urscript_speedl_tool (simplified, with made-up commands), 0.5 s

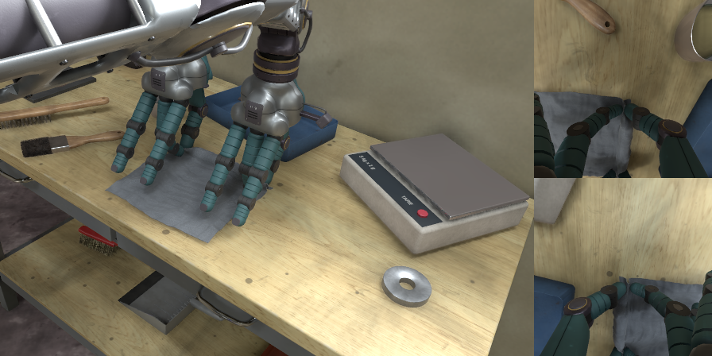R 49 576 833, 0 100 1, -47 1 -88, 7, tips 0 -8 231, 37 164 207, 0 28 233, -37 158 212. L -139 575 936, 1 100 2, 46 -2 89, 1, tips 0 17 233, 37 -165 206, 0 -12 235, -37 -165 206. Camera 604, 6 57 82, 100 -10 0

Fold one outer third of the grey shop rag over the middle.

right: speedl(in_tool([0.000, 0.000, 0.004, 0.00, 0.00, 0.00]), a=5)
right: rq_move(255)
right: set_thumb([0.000, 0.026, -0.013])
right: set_index([0.000, -0.035, 0.026])
right: set_middle([0.000, -0.039, -0.018])
right: set_ring([0.000, -0.038, 0.027])
left: speedl(in_tool([0.000, 0.001, -0.003, 0.00, 0.00, 0.00]), a=5)
left: rq_move(255)
left: set_thumb([0.000, -0.003, 0.000])
left: set_index([0.000, 0.000, 0.000])
left: set_middle([0.000, 0.003, -0.002])
left: set_ring([0.000, 0.000, 0.000])
